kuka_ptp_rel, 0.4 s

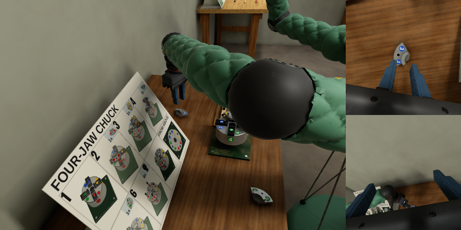R joints 57 76 2 131 -102 82 58, 552 -457 1307, 94 16 -30, 4 -93 -37, 110. L joints 111 5 -107 87 112 -77 36, 739 -222 899, -1 0 -100, 65 76 -1, 26. Torso joints 479. Camera 712 542 1416, 6 -79 -61, -100 -2 -8

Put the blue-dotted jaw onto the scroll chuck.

R: PTP_REL {A1 -0.13, A2 0.00, A3 0.11, A4 0.00, A5 0.00, A6 -0.02, A7 -0.02}
L: PTP_REL {A1 -0.35, A2 -0.36, A3 -0.74, A4 -0.11, A5 -0.14, A6 0.71, A7 -1.14}
